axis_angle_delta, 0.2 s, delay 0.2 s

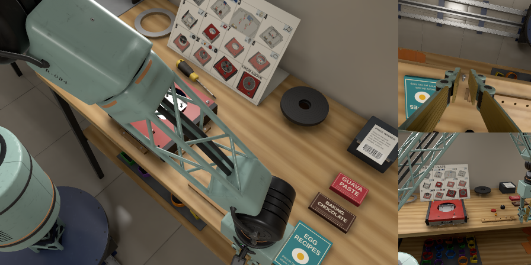R -317 -729 51, 4 -4 -100, 72 69 0, 21. Base. Camera -534 -585 947, 54 -6 -84, -12 -99 0

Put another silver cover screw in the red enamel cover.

position: 0.0 0.0 -0.9; rotation: 0.00 0.25 -0.97 0.5
base: 0.0 0.0 0.0
